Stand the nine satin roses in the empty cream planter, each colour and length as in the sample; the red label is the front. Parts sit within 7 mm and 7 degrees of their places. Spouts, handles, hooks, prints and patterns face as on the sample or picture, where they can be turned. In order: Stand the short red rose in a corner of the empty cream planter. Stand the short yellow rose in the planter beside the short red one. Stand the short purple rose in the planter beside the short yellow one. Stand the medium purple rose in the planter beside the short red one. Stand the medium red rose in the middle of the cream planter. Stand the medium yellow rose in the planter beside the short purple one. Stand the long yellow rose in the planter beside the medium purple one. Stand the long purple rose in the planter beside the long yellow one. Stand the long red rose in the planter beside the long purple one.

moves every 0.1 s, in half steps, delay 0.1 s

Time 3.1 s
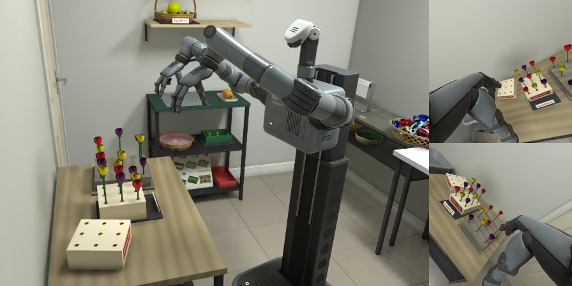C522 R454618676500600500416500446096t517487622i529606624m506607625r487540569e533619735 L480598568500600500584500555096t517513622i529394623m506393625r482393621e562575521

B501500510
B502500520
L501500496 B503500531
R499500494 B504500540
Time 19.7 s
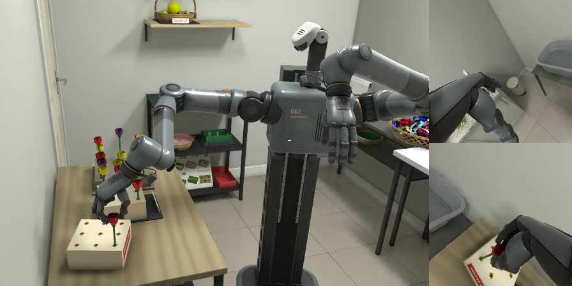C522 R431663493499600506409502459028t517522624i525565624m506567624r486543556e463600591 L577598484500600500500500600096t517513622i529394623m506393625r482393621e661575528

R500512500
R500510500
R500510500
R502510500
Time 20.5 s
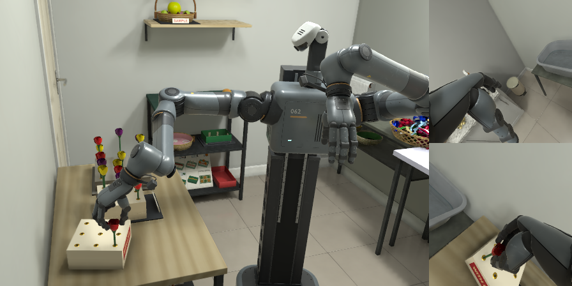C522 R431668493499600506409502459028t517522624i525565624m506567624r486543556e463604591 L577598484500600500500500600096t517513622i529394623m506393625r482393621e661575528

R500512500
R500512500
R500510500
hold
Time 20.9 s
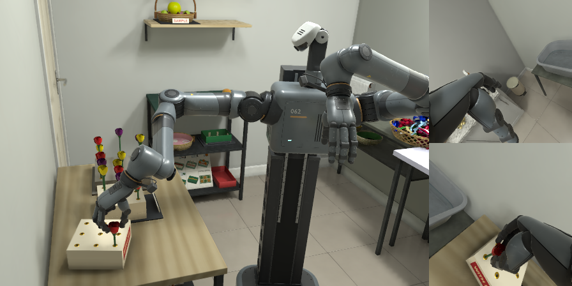C522 R431671493499600506409502459028t517522624i525565624m506567624r486543556e463605591 L577598484500600500500500600096t517513622i529394623m506393625r482393621e661575528

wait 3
Rt501507499i500497500m500496499
Rt500502500i500499500m500499500
Rt500499500i500501500m500501500
Rt500499500i500501500m500502500
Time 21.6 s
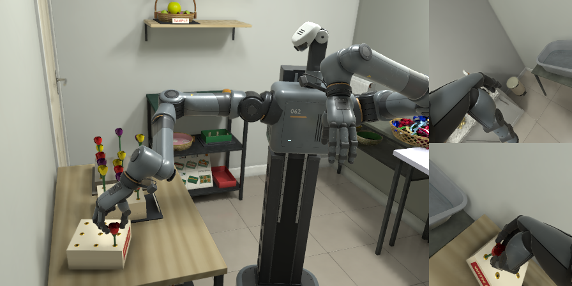C522 R431671493499600506409502459029t517521624i525566625m506568625r486543556e463606591 L577598484500600500500500600096t517513622i529394623m506393625r482393621e661575528

Rt500498500i500502500m500502500
Rt500498500i500503500m500503500
Rt500494500i501509500m500507500r500499502
Rt500489500i501514500m500512500r500498506
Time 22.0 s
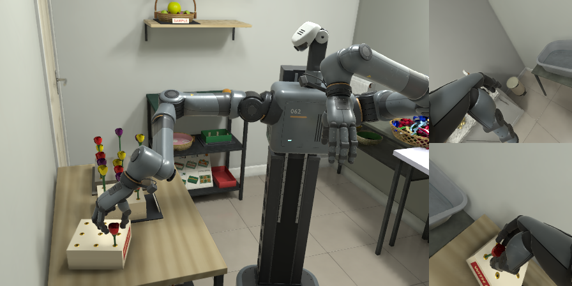C522 R431671493499600506409502459035t517519624i526569625m506571625r486543556e463606591 L577598484500600500500500600096t517513622i529394623m506393625r482393621e661575528

Rt500488500i501516500m500514500r500497506
Rt500492500r500498507
Rr500499505
hold
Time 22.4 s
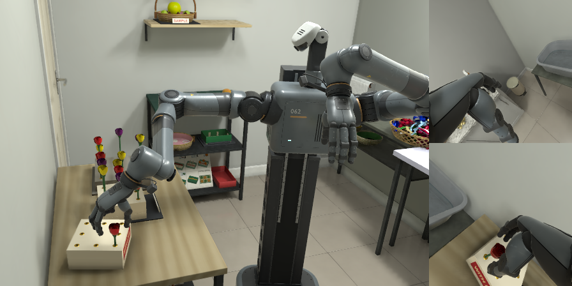C522 R431671493499600506409502459062t517507624i527585625m506585625r487540564e463606591 L577598484500600500500500600096t517513622i529394623m506393625r482393621e661575528

Rr500500502
Re500526502 Le502500500
Re501556508
Re504566504
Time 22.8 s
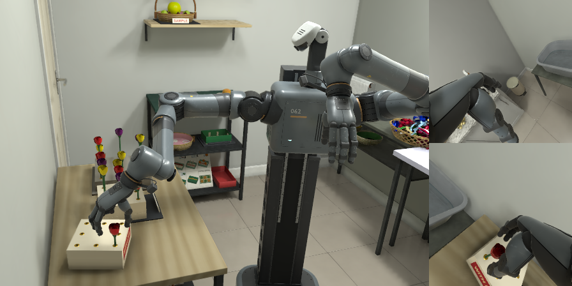C522 R431671493499600506409502459063t517506624i527586625m506586625r487540567e463608591 L578598484500600500500500600096t517513622i529394623m506393625r482393621e661575527

R500502500e508568501
R502502500e512570497
Re516570495
R502498500e519562491
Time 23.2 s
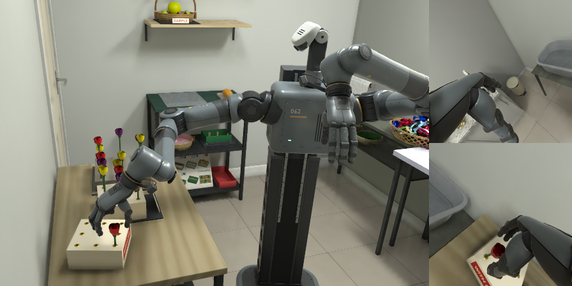C522 R431671493499600505409502459063t517506624i527586625m506586625r487540567e464623592 L577598484500600500500500600096t517513622i529394623m506393625r482393621e661575527

R500482500e511532491
R500462500e500500494
R502436500e492476493
R502416504
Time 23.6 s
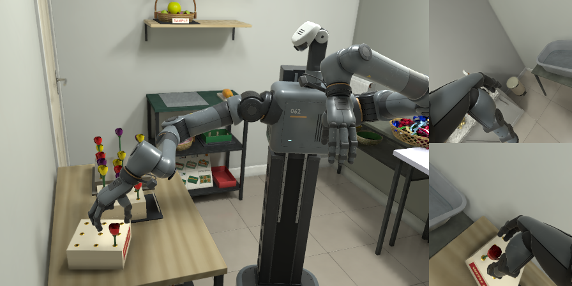C522 R431666493499600505409501459063t517506624i527586625m506586625r487540567e466630590 L577598484500600500500500600096t517513622i529394623m506393625r482393621e661575527

R499406512
R494414526
R484436551
R477458575
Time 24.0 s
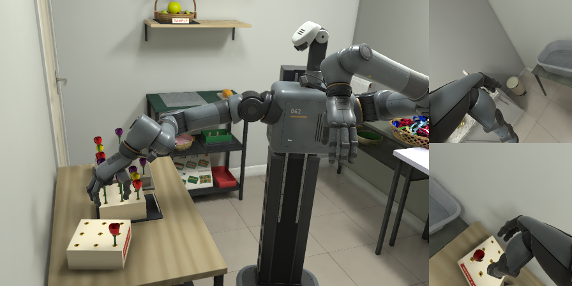C522 R430647497499600505409501459063t517506624i527586625m506586625r487540567e465624591 L578598484500600500500500600096t517513622i529394623m506393625r482393621e661575528

R470478590
R467488598
R467494600502498500500
R467496600
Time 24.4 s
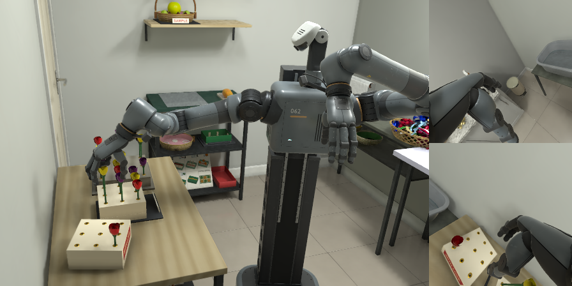C522 R424642515499600505409501459063t517506624i527586625m506586625r487540567e465628605 L577598484500600500500500600096t517513622i529394623m506393625r482393621e661575527

R467498602500500500500e521526566
R467500602e524522564
R465500602500500500500e526522558
R465498600e528522552
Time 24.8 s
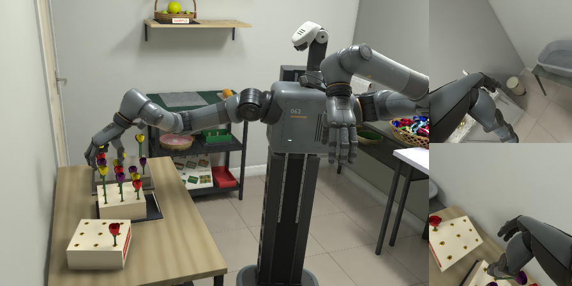C522 R415641540499600504409501458063t517506624i527586625m506586625r487540567e470634619 L577598484500600500500500600096t517513622i529394623m506393625r482393621e661575527

R465498600500500498500e529518548
R467500600498498498500e529514546
R467500600
R465498602
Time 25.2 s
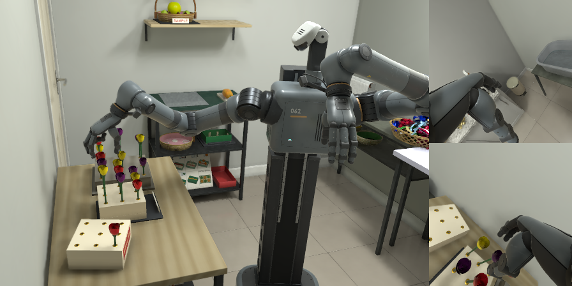C522 R409641559499600503409501458063t517506624i527586625m506586625r487540567e477638630 L577598484500600500500500600096t517513622i529394623m506393625r482393621e661575527

R465498602500500500500
R465500600498500500500
R465498600
R465498602e516492529
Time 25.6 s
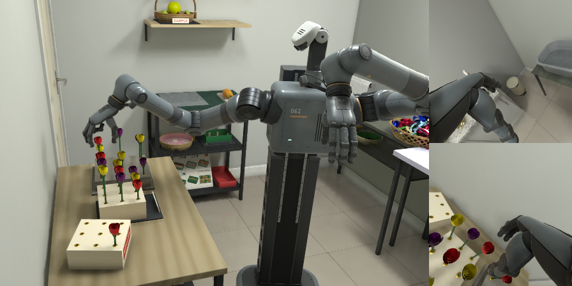C522 R401641582500600502410501457063t517506624i527586625m506586625r487540567e482640638 L577598484500600500500500600096t517513622i529394623m506393625r482393621e662575527

R467498602500500500500e512488529
R467498600498500500500e508486523
R465498600
R465498600
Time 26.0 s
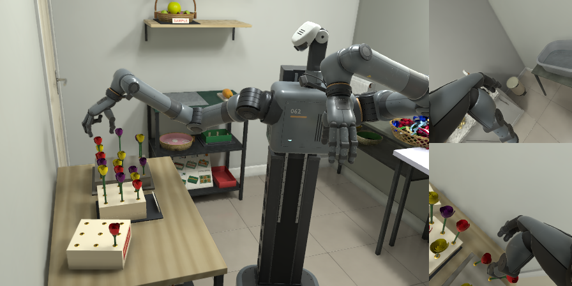C522 R392640607500600501410500457063t517506624i527586625m506586625r487540567e485638643 L577598484500600500500500600096t517513622i529394623m506393625r482393621e661575527

R465500600
R465500600e492478505
R467502602500500502500e488478501
R467506598e488470503
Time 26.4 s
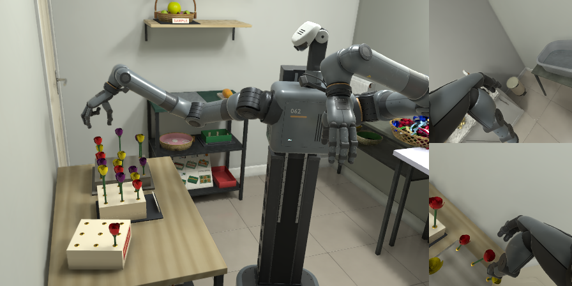C522 R385640630500600500410500457063t517506624i527586625m506586625r487540567e484633646 L578598484500600500500500600096t517513622i529394623m506393625r482393621e662575527

R470512586500500500500
R477522571
R487538543
R493542518
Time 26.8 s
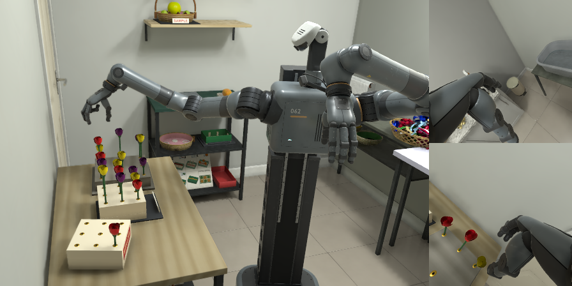C522 R379643646500600500410500457063t517506624i527586625m506586625r487540567e481626646 L577598484500600500500500600096t517513622i529394623m506393625r482393621e662575527

R498528504
hold
hold
hold
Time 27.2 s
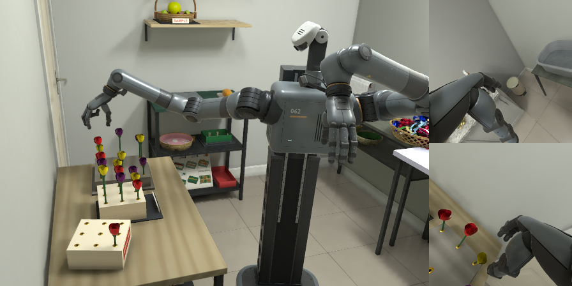C522 R378650648500600500410500457063t517506624i527586625m506586625r487540567e481628646 L577598484500600500500500600096t517513622i529394623m506393625r482393621e662575527

hold
R498528500t500503500i500497500m500497500
R496556498t500504500i500495500m500495500
R496576498t500504500m500495500
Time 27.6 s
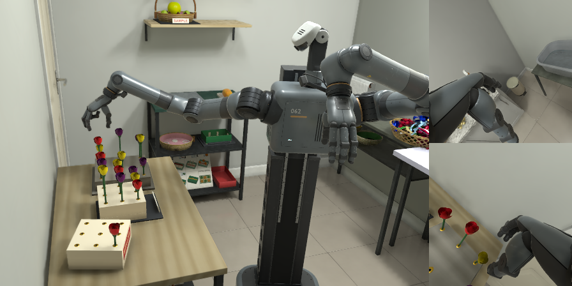C522 R378653648500600500410500457061t517508624i527585625m506585625r487540567e482629645 L578598484500600500500500600096t517513622i529394623m506393625r482393621e661575527

R498582500t500504500i500495500m500495500
R500574500t500504500i500495500m500495500
R500558500t500504500i500495500m500495500
R500542500t500504500i500495500m500495500
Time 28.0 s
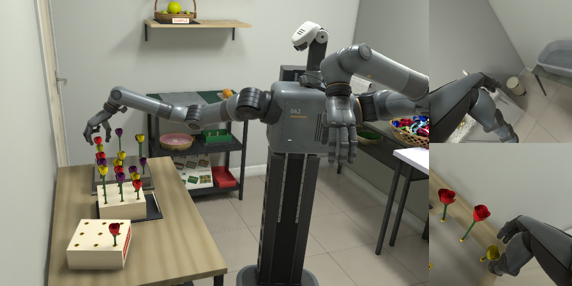C522 R378670648500600500410500457049t517513624i526578625m506578625r487540567e483635643 L577598484500600500500500600096t517513622i529394623m506393625r482393621e661575527

R500526502t500504500i500495500m500495500
R502512500t500504500i499495500m500495500
R502504500t500504500i499495500m500495500
R500500500t500505500i499494500m500495500
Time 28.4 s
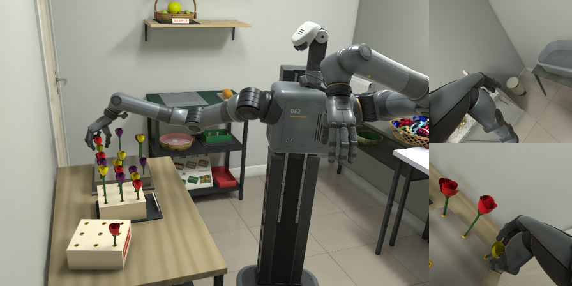C522 R378675648500600500410500457039t517517624i526572625m506572625r487540567e484638642 L577598484500600500500500600096t517513622i529394623m506393625r482393621e661575528

Rt500505500i499494500m500495500
Rt500505500i499494500m500494500
Rt500500499i500499500m500494500
Rt500505499i500498499m500499499
